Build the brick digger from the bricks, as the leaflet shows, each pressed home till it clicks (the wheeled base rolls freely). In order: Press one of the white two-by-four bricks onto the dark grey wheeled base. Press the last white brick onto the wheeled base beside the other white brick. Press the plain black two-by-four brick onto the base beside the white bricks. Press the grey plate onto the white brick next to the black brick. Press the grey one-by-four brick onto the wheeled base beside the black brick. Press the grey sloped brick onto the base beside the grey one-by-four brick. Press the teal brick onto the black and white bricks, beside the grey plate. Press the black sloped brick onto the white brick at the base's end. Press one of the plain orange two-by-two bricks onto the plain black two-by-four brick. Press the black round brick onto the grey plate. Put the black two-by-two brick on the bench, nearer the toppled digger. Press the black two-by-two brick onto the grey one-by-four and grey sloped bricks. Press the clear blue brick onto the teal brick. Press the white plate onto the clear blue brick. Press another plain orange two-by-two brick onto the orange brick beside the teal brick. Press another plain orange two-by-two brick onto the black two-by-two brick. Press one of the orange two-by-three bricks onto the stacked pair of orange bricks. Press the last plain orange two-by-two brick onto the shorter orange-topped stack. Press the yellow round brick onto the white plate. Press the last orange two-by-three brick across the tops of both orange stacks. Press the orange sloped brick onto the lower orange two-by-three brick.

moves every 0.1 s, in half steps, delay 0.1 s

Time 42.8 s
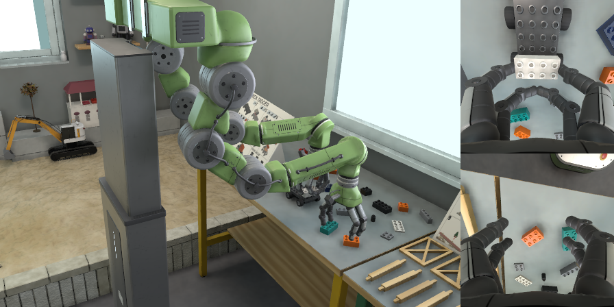C524 R588679525500600500435500576086t518449647i518551647m482551647r482449647e514626502 L579684589500600500586500551057t518536646i518463646m482495640r482505640e501622586

L496504500
L497506501
L496514500
L494524499
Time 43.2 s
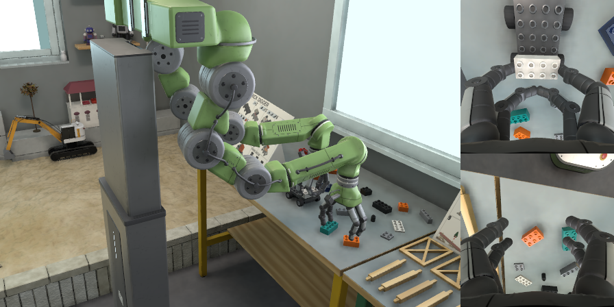C524 R588679524500600500435500576086t518449647i518551647m482551647r482449647e514626502 L579685589500600500586500551057t518535646i518463646m482495640r482505640e501622586

L489532499
R499500502 L487540500
hold
hold
